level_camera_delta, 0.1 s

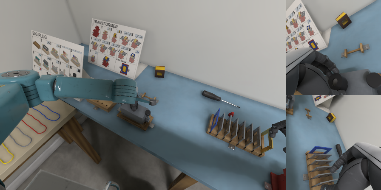R 413 384 157, 0 100 1, -26 -1 97, 18, tips 15 24 124, 15 70 125, 7 43 74. L -39 470 364, 1 100 0, 3 0 -100, 34, tips 15 -22 124, 24 -72 125, 6 -71 125. Base. Head 15 48. Camera 577, 0 74 67, 100 0 0

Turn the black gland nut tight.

R500500500500500500501t500501500i500499500m500500500 L500500500500502500496t500499500i500504500m500499500 B500500500
